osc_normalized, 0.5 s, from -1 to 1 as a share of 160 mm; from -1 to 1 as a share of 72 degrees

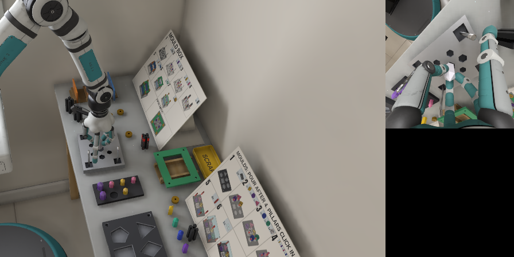R 465 120 65, 0 0 -100, 100 -9 0, 19, tips 0 -17 146, 95 -31 143, 11 14 147, -10 14 146, -88 -29 145. Base. Camera 204 -952 1335, 36 60 -72, 92 -36 15

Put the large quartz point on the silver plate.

[0.023, -0.005, -0.063, -0.001, 0.000, -0.013, 0.95, 0.000, 0.000, 0.000, 0.000, 0.000, 0.000, 0.000, 0.000, 0.000, 0.009, 0.002, 0.002, 0.000, 0.000, 0.000, 0.000, 0.000, 0.000]
